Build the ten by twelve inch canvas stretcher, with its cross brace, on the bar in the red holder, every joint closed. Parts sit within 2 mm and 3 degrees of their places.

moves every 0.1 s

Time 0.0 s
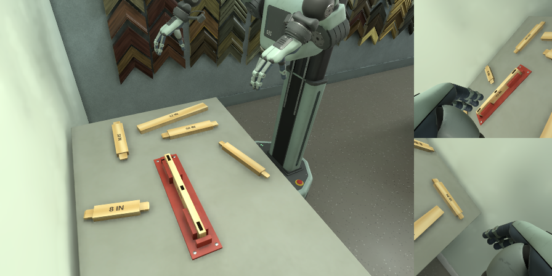C539 R467597502500600500411500454081t513490603i518589604m503590605r489590602e510520574 L541582416500600500590500544080t513510603i518411604m503411605r489410602e574508483

R501499501 L501499501
L498507502501499501500t500497501i500503501m500504500r500504500
L494519504502498501500t500493501i500507501m500507500r500507500
L490533507502497502500t500490501i500510501m500510500r500510500
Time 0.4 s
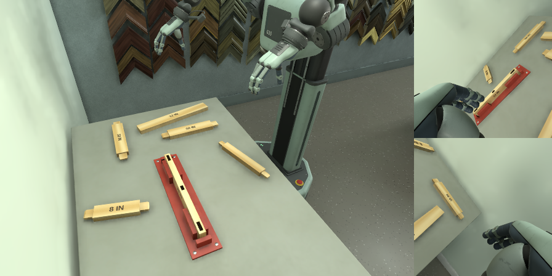C539 R467597502500600500411500454081t513490603i518589604m503590605r489590602e510520574 L539587416499600502589500546077t513506604i518416606m503415605r489415602e573509482

R500500501 L486544509503496503500t500489500i500511500m500511500r500511500
L484551510504495503500t500489500i500510500m500511500r500511500
L484553510504495503500t500489500i500510500m500511500r500511500
L484553510504495503500t500494500i500503500m500502500r500506500e472527483
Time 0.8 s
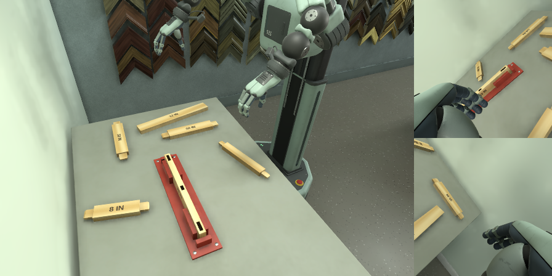C539 R467597502500600500411500454081t513490603i518589604m503590605r489590602e510520574 L532609420494600508585501552051t513493605i518429606m503429605r490429602e564516476

L485553509503495503500t501480498i500511499m500506499r500505500
L486551509504495503500t500498500i500501500m500502500r500501500
L488547507504495503500t500496500i500503500r500502500
L491543506504495503500t499506500i500498500m500501500
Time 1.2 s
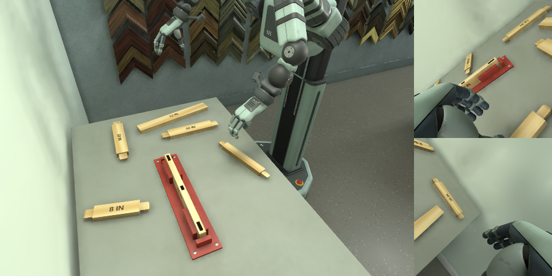C539 R467597502500600500411500454081t513490603i518589604m503590605r489590602e510520574 L526631424490599513581501558041t513485604i518433605m503431605r490431602e554528468

L495540504503495503500
L498534502503495503500t500503500m500501500
L500527501504495503500e491523487
L501519501503495502500
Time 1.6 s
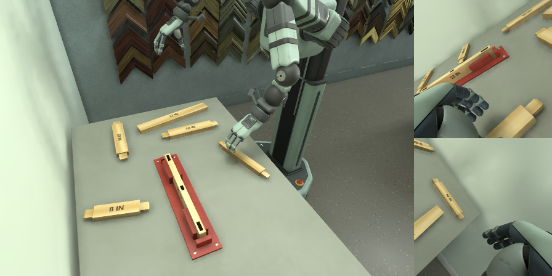C539 R467597502500600500411500454081t513490603i518589604m503590605r489590602e510520574 L525645424485597518577500564044t513489604i518432605m503432605r490432602e550539461

L501511500502496502500
L501505501
hold
L501500501
hold
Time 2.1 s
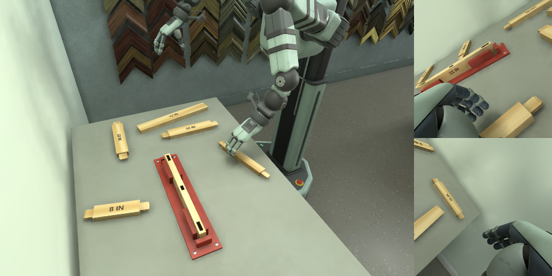C539 R467597502500600500411500454081t513490603i518589604m503590605r489590602e510520574 L525647424483597519575501566044t513489604i518432605m503432605r490432602e549542459

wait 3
L501498502
hold
hold
L501499501
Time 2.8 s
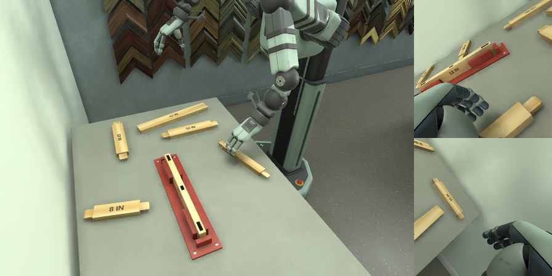C539 R467597502500600500411500454081t513490603i518589604m503590605r489590602e510520574 L525647424483597519575501566044t513489604i518432605m503432605r490432602e549542459

L500500502501501500500
L499502502501502501500
L499504502501502501500
L500505502
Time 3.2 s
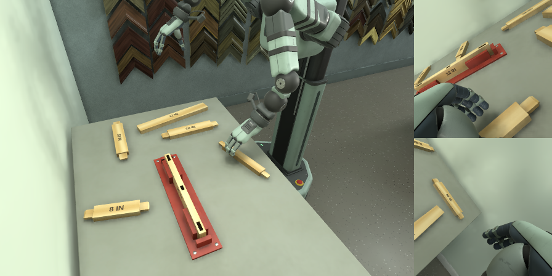C539 R467597502500600500411500454081t513490603i518589604m503590605r489590602e510520574 L524648425483596520576500564044t513489604i518432605m503432605r490432602e549543458

L501505501
L501505501t500499500i500501500r500501500
L501505501t500496500i500504500m500504500r500504500
L501505501t500495500i500505500m500505500r500505500
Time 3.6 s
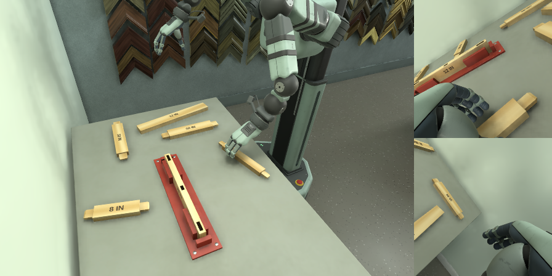C539 R467597502500600500411500454081t513490603i518589604m503590605r489590602e510520574 L524651425483596520576500564040t513487604i518434605m504434605r490434602e549545457

L500505501t500495500i500505500m500505500r500505500
L500505501t500496500i500505500m500505500r500505500
L500505501t500496500i500505500m500505500r500505500
L501505501t500496500i500505500m500505500r500505500
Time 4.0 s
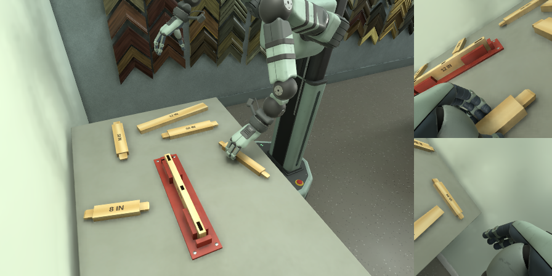C539 R467597502500600500411500454081t513490603i518589604m503590605r489590602e510520574 L524653425482596520576500564030t513483604i518440605m504439605r490439602e548547456

L501504501t500496500i500505500m500505500r500505500
L501502501t500496500i500505500m500505500r500505500
Lt500501500i500499500m500505500r500505500
Lt500493498i500503499m500501499r500501500
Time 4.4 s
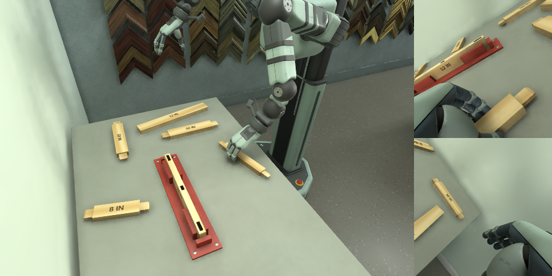C539 R467597502500600500411500454081t513490603i518589604m503590605r489590602e510520574 L524654425482596520576500564025t513482605i518443606m504444606r490444602e548548456

Lt501482495i500508497m500502498r500502499
Lt502473491i499514496m500504498r500503499
Lm500506498
Lm500507498
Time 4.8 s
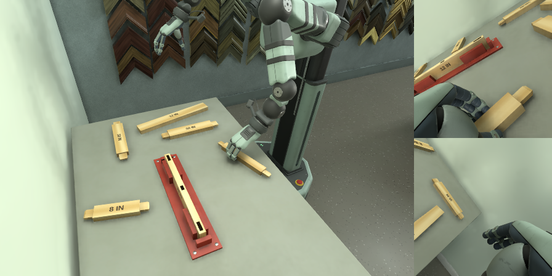C539 R467597502500600500411500454081t513490603i518589604m503590605r489590602e510520574 L524654425482596520576500564022t513479604i517443605m503444605r489444602e548548456

Li500515496
L501497500i500515495
L501491500
L500480501
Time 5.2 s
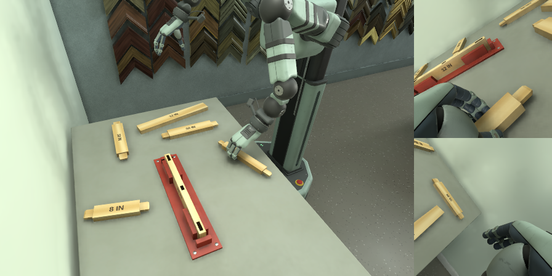C539 R467597502500600500411500454081t513490603i518589604m503590605r489590602e510520574 L524652425483596520576500565022t514479604i517444605m503444605r489445602e549547456

L500470502
L500463502497502501500
L501458502493505501500
L500453503490508502500
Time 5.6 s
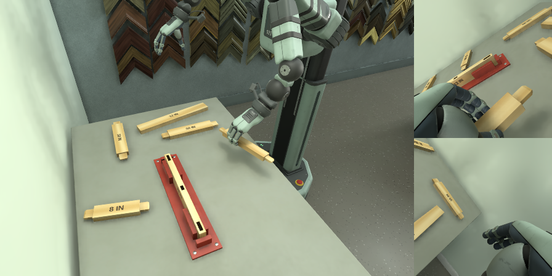C539 R467597502500600500411500454081t513490603i518589604m503590605r489590602e510520574 L524636425482597515579505561022t514479604i517444605m503444605r489445602e552535462

L499449503487511503500e511470525
L499450503486512503500t500476492r501504499
L500452503486512503500
L500456503485512503500
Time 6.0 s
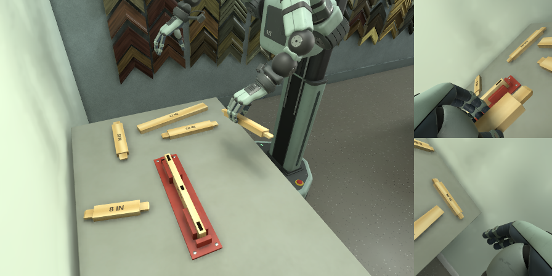C539 R467597502500600500411500454081t513490603i518589604m503590605r489590602e510520574 L523615426479598498588520543022t513479604i517444605m503444605r490445602e558523472

L500461503485512503500
L500464503485511503500
L500467503486511503500
L500470503486512502500
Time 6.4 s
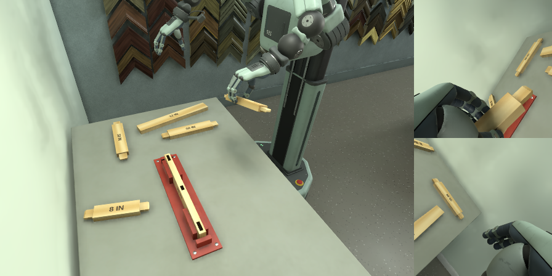C539 R467597502500600500411500454081t513490603i518589604m503590605r489590602e510520574 L523602426474595483592530525022t513479604i517444605m503444605r490445602e564515478

L500473502485512502500
L500475502485512503500
L501477503486512504500
L502481503486511503500e508496498
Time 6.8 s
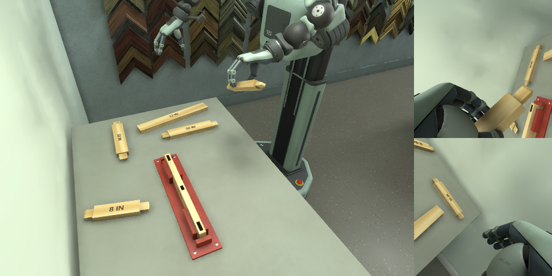C539 R467597502500600500411500454081t513490603i518589604m503590605r489590602e510520574 L522590426465587466593537498022t513479604i517444605m503444605r490445602e570510480

L502485502486511503500
L501489502488510502500
L501493501491507502500
L501496501494504501500
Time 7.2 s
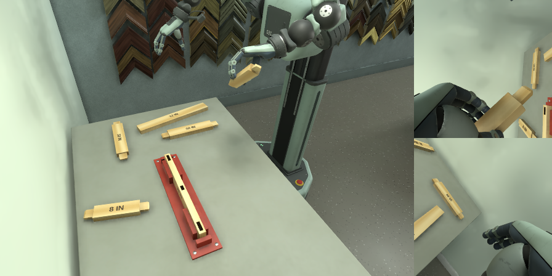C539 R467597502500600500411500454081t513490603i518589604m503590605r489590602e510520574 L522586426458581458591538482022t513479604i517444605m503444605r490445602e573509478

hold
hold
hold
Lt499476492r500504499 B501504499
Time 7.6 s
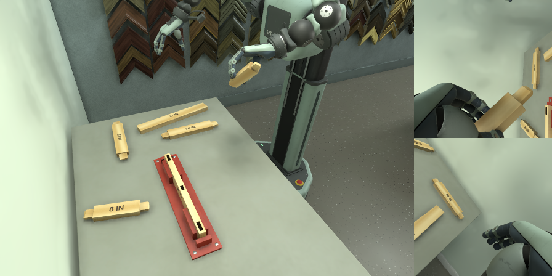C539 R467597502500600500411500454081t513490603i518589604m503590605r489590602e510520574 L522586426457580457590538480022t513479604i517444605m503444605r490445602e574509478

B505513498
B509525497
B514537496
B517546494
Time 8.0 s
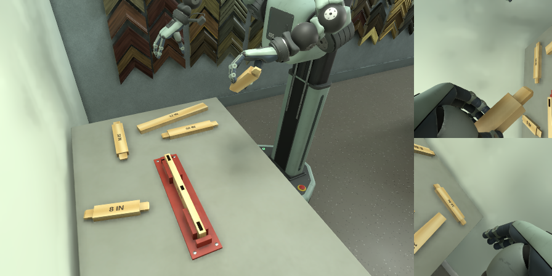C539 R467597492500600500410500455081t513490603i518589604m503590605r489590602e511520564 L522585415457579457590538479022t513479604i517444605m503444605r489445602e574509468

B520553493
B521558492
B522561492
B522560492
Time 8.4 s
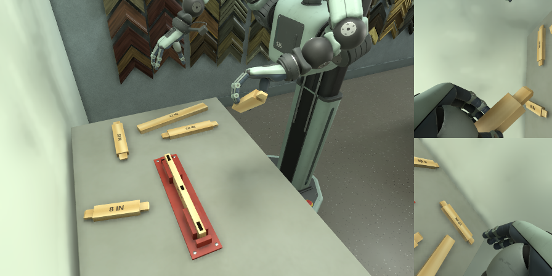C539 R469597468500600500409500458081t513490603i518589604m503590605r489590602e514520541 L522586390456580459590538477022t513479604i517444605m503444605r489445602e575509443

B521557493
B519551494
B516544494
B513534495
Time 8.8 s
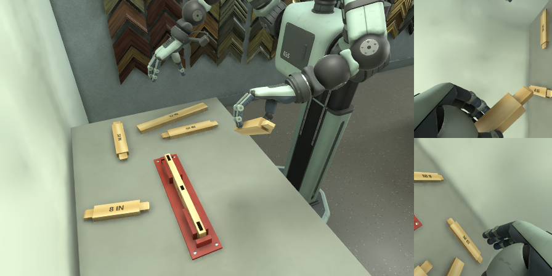C539 R470597447500600500409500459081t513490603i518589604m503590605r489590602e517520519 L522586368455580460589538475022t512479604i517444605m503444605r489445602e576509420

B509523497
B504511499
hold
hold
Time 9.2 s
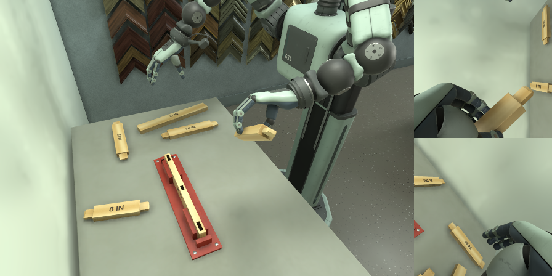C539 R470597444500600500409500460081t513490603i518589604m503590605r489590602e517520513 L521586365455580460589538475022t512479604i517444605m503444605r489445602e576509414

hold
hold
hold
hold
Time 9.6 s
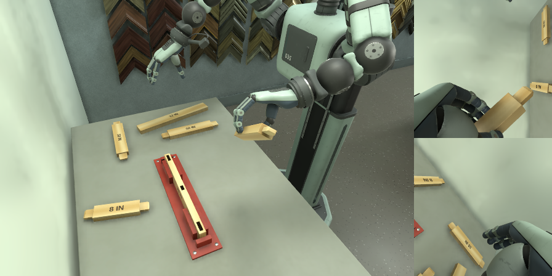C539 R470597444500600500409500460081t513490603i518589604m503590605r489590602e517520513 L521586365455580460589538475022t512479604i517444605m503444605r489445602e575509414

hold
hold
L501499502
hold
hold
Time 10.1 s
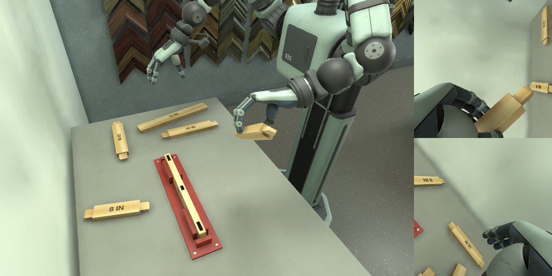C539 R470597444500600500409500460081t513490603i518589604m503590605r489590602e517520513 L521586365455580460589538475022t512479604i517444605m503444605r489445602e575509413

R501504501e499506499 L501504501e499505500
R501511501e499513499 L501510501e499512500
R501518501e499519499 L501517501e498519500
R501523501e498523498 L501522501e497522498
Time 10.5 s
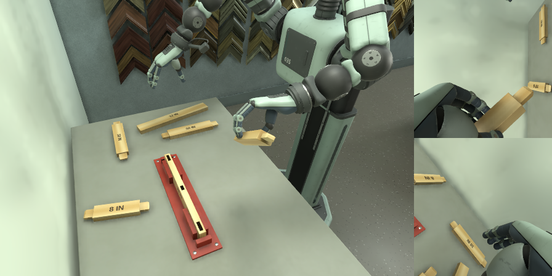C539 R470601444500600500409500460081t513490603i518589604m503590605r489590602e517525513 L521590365455580460589538475022t512479604i517444605m503444605r489445602e575513413

R501526501e497524498 L501526501e497524495
R501523501e498523498 L501524501e498523497
R501520501e499522499 L501520501e499522500
R501519501e500522499 L501518501e499521501
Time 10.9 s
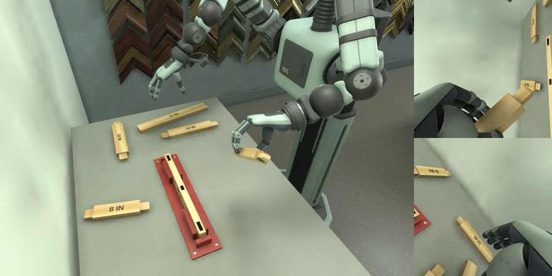C539 R470611444500600500409500460081t513490603i518589604m503590605r489590602e516534513 L521600365455580460589538475022t512479604i517444605m503444605r489445602e575523412

R501520501e500522499 L501519501e499522500
R500521501e499522498 L501521501e498522499
R500520501e499522499 L501520501e498521500
R501520501e499521499 L501519501e499521500
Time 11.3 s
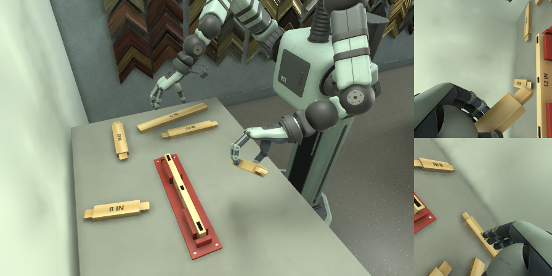C539 R470621444500600500409500460081t513490603i518589604m503590605r489590602e516543512 L521610365455580460589538475022t512479604i517444605m503444605r489445602e575532412

R501519501e500521499 L501518501e499521501
R501519501e500522499 L501519501e499521500
R501517501e500521500 L501517501e499521502
R501512501e501519500 L501512501e501518505
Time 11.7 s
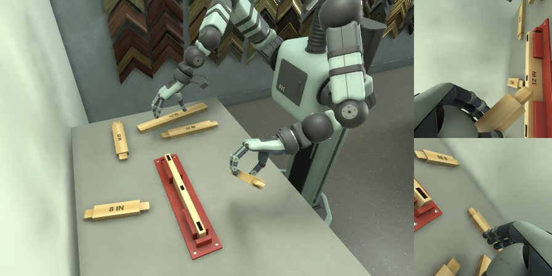C539 R470629444500600500409500460081t513490603i518589604m503590605r489590602e517552512 L521617365455580460589538475022t512479604i517444605m503444605r489445602e575541412

R501505501 L501505501e500511504
R501500501
hold
hold
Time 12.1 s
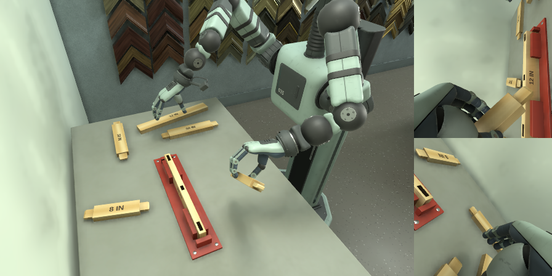C539 R470630444500600500409500460081t513490603i518589604m503590605r489590602e517554513 L522619365455580459589538475022t512479604i517444605m503444605r489445602e576543414

hold
L495500503496503501500
L490500506492507502500
L485501509488509503500
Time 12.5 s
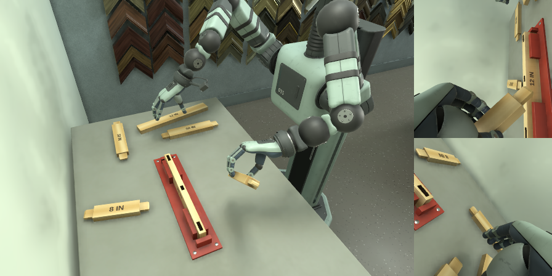C539 R470631444500600500409500460081t513490603i518589604m503590605r489590602e517554513 L519620366452577457587537469022t512479604i517444605m503444605r489445602e575544413

L481501510486511504500e496504490
L479501511486512504500e500503487
L479501511486512504500e497505488
L479501510485512504500
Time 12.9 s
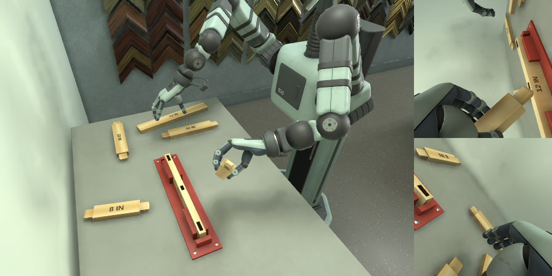C539 R470631444500600500409500460081t513490603i518589604m503590605r489590602e517554513 L510620370441564452578533447022t512479604i517444605m503444605r489445602e574545409

L478501510485512504500e493507489
L478501511486511504500e497506486
L479501510486511504500i500513496m501506498r500505498
L479501509485512504500e491510489
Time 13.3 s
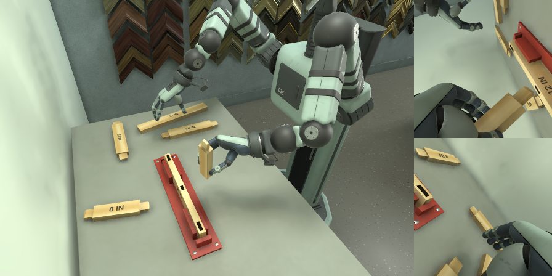C539 R470631444500600500409500460081t513490603i518589604m503590605r489590602e517554513 L500620373429550451566524429022t512479604i517444605m503444605r489445602e571548404

L479503510485512504500e494510486
L479504509486512504500e493512486
L480505507486512504500e489514488
L483508504485512504500e492515483
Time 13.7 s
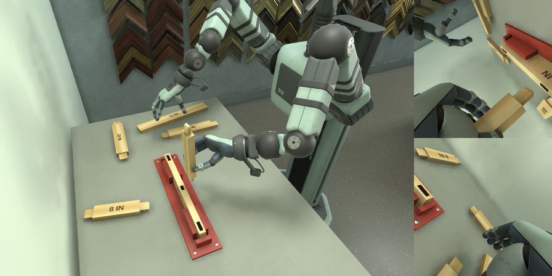C539 R470631444500600500409500460081t513490603i518589604m503590605r489590602e517554513 L490622377418536455551510415022t513479604i517444605m504444605r489445602e568553398

L488511502486511503500e495516479
L494510500489509503500e496514482
L497507499492506502500e498511486
L500504500496503501500
